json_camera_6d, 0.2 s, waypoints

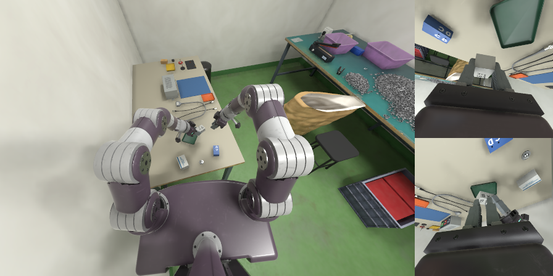R 40 -75 842, -44 34 83, -29 82 -49, 16. L -70 -46 917, 46 12 88, -63 -66 41, 39. Camera 892, 0 -52 -85
{"right": {"position": [0.040, -0.075, 0.842], "rotation": [0.848, 0.462, 0.260, -0.295, 0.819, -0.493], "gripper": 0.016}, "left": {"position": [-0.070, -0.046, 0.917], "rotation": [-0.630, 0.742, 0.228, -0.627, -0.660, 0.414], "gripper": 0.039}}

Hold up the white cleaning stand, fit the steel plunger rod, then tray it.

{"right": {"position": [0.048, -0.074, 0.840], "rotation": [0.851, 0.460, 0.255, -0.294, 0.818, -0.495], "gripper": 0.016}, "left": {"position": [-0.108, -0.047, 0.943], "rotation": [-0.546, 0.817, 0.184, -0.738, -0.573, 0.357], "gripper": 0.029}}
